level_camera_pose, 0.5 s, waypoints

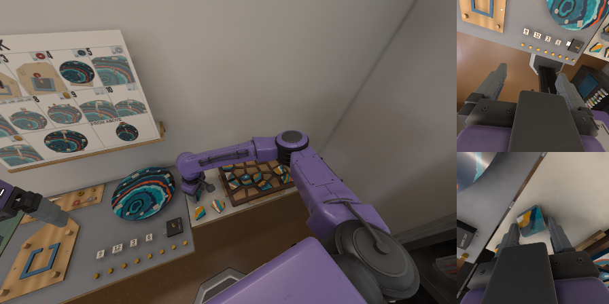R -135 612 326, 0 100 0, 39 0 92, 56. L -388 318 93, 0 100 0, 90 0 43, 94. Base. Camera 630, 0 72 69, 100 0 0
R466653332500600500539500592056 L403579273500600500590500543094 B500500500

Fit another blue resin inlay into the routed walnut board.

R466650332500600500539500592037 L403580273
